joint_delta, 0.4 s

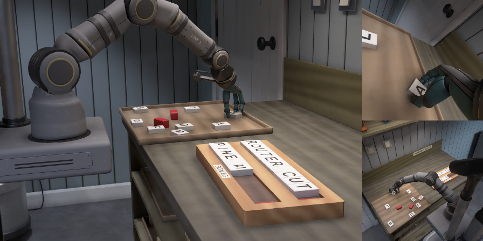R joints -17 50 10 76 7 19 -23, 589 272 21, 0 0 -100, 79 61 0, 31, tips 13 16 105, 18 60 106, 4 60 105. Torso joints 518. Base. Camera 99 -1239 369, 20 95 -23, 98 -21 -3

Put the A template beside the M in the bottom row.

R498494498500500506503484t501516497i500491498m500498499 B500500500
